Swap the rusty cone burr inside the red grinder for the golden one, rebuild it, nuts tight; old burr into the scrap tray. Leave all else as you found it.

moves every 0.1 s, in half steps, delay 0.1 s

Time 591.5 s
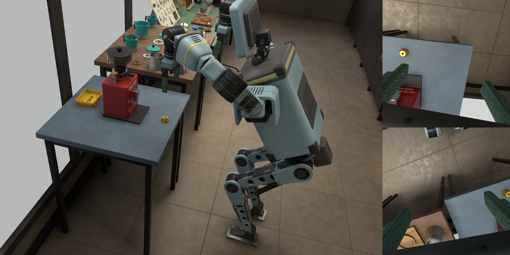C536 R555689671500600500465500406110e584664736 L496693578500600500465500406110e548657524

hold
R500494500e482514498 L500494500
R502478499e461526493 L502478499e507476502
R502464499e469504490 L502462499e512458504
R500452500501500502500e493472492 L502452499501500502500e511450507
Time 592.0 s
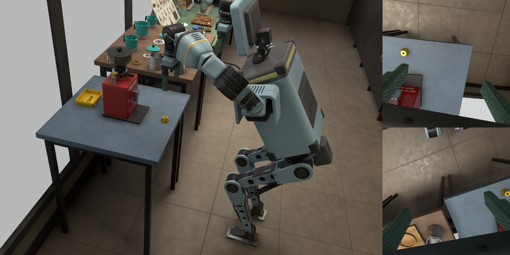C536 R555685671500600500465500406110e579666735 L496688577500600500465500406110e549652524

R502450499e506456493 L500450500e509452507
R500456500500500500500e507458495 L500454500e505454509
R496468501e506464500 L498468501499500498500e502460506
R496484501e503476503 L496486501e498472501
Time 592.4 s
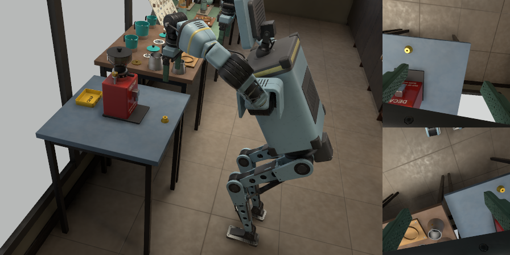C536 R555675671500600500465500406110e581657733 L496678577499600500465500407110e551642526

Re501490504
hold
R500500500
hold
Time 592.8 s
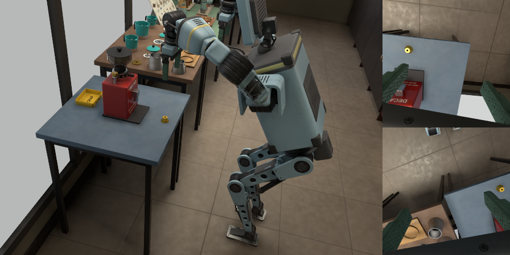C536 R555675671500600500465500406110e581656734 L496678578500600500465500406110e550641525

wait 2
L501498497
L502496493500498500500
L502496489501496502500
L504494483503494501500
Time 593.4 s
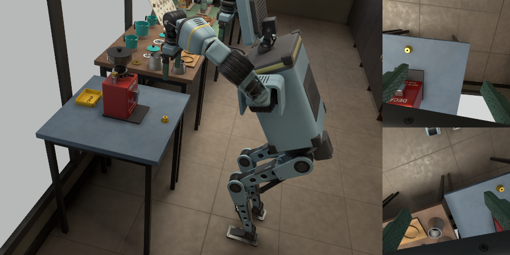C536 R555674671500600500465500406110e581656734 L496677577500600500466500406110e551641524

L505492479503492501500e516502485
L505492474503492503500e522502483
L507492472505492502500e522504479
L510492469505490502500e522508474
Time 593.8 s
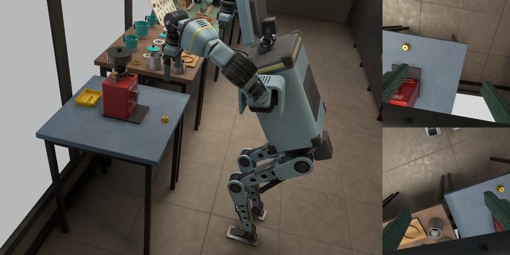C536 R555675671500600500465500406110e581656734 L497676572498600502471502404110e555642520

L511490466505488502500e524510472
L512492463508486504500e527512469
L513492461508486504500e529514468
L515494460510486503500e529520468
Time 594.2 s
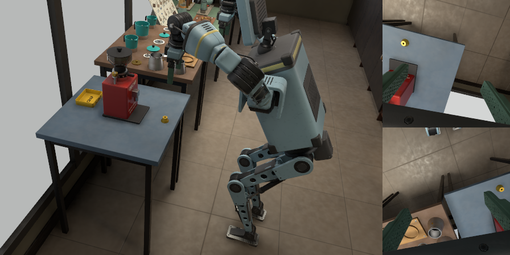C536 R555674671500600500465500406110e581656734 L500674564495600508480506402110e561644514

L515496460511486502500e528522466
L517500459511486500500e530524465
L519502461511488500500e528528466
L518504463513488501500e527534464
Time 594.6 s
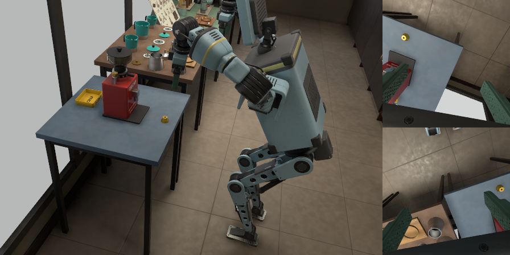C536 R555674671500600500465500406110e581656734 L503674555492599515490514401110e567650506

L517506466513488501500e525538465
L518510470515488499500e522540468
L518514474516490498500e520546469
L516516479516492498500e514550469
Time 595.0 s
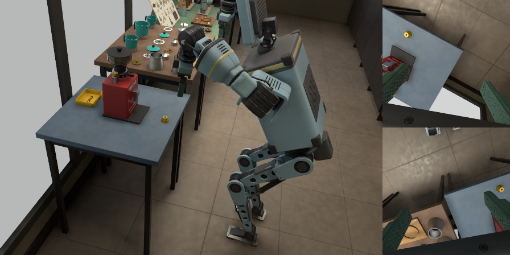C536 R555674671500600500465500406110e581657734 L507675548490596525499525403110e572660499

L515520484516492498500e511550472
L513522489516494498500
L509526495516496496500
L505528502515498494500
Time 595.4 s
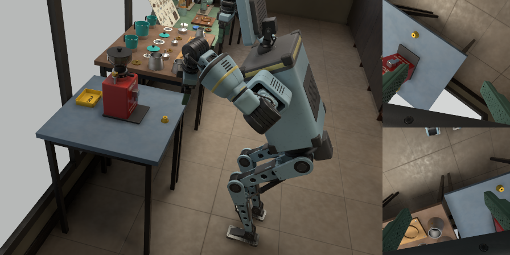C536 R555674671500600500465500406110e581656734 L510680544489592537504538408110e573672493

L504530509515500494500e487552488
L503530518515504494500e481556490
L501530525515506494500e471554496
L499528532512508493500e466552500
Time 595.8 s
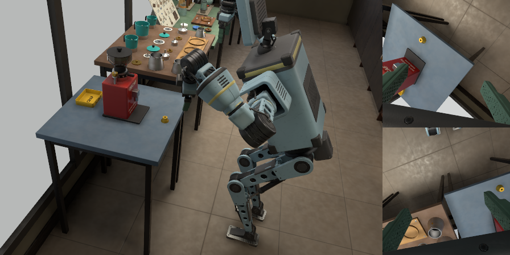C536 R555674671500600500465500406110e581656734 L511686547494588548505548413110e570683491

R500500500499500498500 L498524539511510494500e459548505
L498522546509512495500e455540511
L498518552505514496500
R500500500 L500516556503514497500
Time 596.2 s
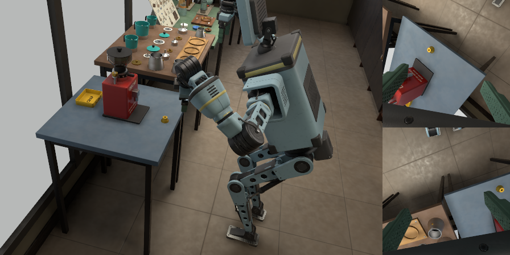C536 R555674671501600500465500406110e581657734 L510692556502584555501555416110e560692493

L500512558501514497500e451518523
Re503496501 L502510561499516496500e448510526
Re503500501 L502508563497516497500e449500530
L503506570494518500500e441496537
